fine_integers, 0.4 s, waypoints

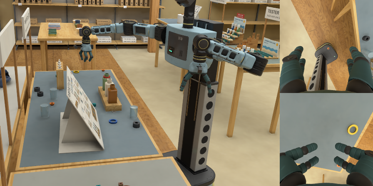R 452 -616 112, 3 0 -100, 0 -100 0, 36, tips 19 -26 110, 19 26 110, -19 26 110, -19 -26 110. L 291 409 231, 1 0 -100, 80 -59 0, 112, tips 19 66 131, 19 -66 131, -19 -66 131, -19 66 131. Base. Camera 1250 1486 728, -48 -80 -35, -86 50 5
45159,-61567,11177,-31393,-59,-445,3597,1859,-2610,11047,1857,2607,11048,-1857,2564,10991,-1857,-2591,11050,29127,40924,23050,28046,14152,144,11170,1856,6609,13105,1857,-6606,13105,-1857,-6606,13105,-1857,6611,13103,0,0,0

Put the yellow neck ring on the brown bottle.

45497,-61547,10990,-31393,-60,-380,3587,1859,-2579,11006,1857,2571,11003,-1857,2618,10990,-1857,-2570,11015,29523,40934,22922,28068,14158,81,11170,1856,6610,13105,1857,-6606,13105,-1857,-6606,13105,-1857,6613,13102,6859,87,-894
